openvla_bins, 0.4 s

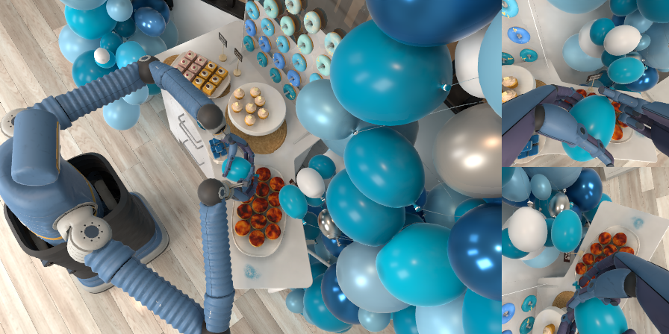R 9 25 1347, 43 -62 66, 27 78 56, 18, tips 16 17 145, 15 64 142, 6 36 80, -9 31 70. L -51 11 1377, 0 93 36, -76 23 -60, 94, tips 15 13 142, 23 -96 142, 5 -95 142, -11 -93 138. Camera 1597, 9 -37 -93

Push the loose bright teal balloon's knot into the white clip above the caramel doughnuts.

128 128 128 128 128 128 20 128 131 128 128 123 128 128 128 128 128 128 128 128 128 128 128 128 128 158 127 129 128 128 129 128 129 129 128 128 128 128
